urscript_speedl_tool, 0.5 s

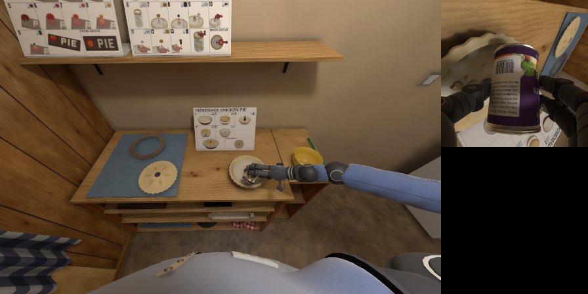R 181 704 429, -72 59 37, -66 -74 -13, 59, tips 0 -41 176, 15 40 178, -15 41 178. Base. Head 0 49. Camera 836, 0 75 66, 100 1 0

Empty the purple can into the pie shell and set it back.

speedl(in_tool([-0.009, -0.017, 0.000, -0.44, 0.35, 0.71]), a=5)
rq_move(181)
set_thumb([0.000, 0.000, 0.000])
set_index([0.000, 0.000, 0.000])
set_middle([0.000, 0.000, 0.000])
set_base([0.000, 0.000, 0.000])
set_head([0.00, 0.00])
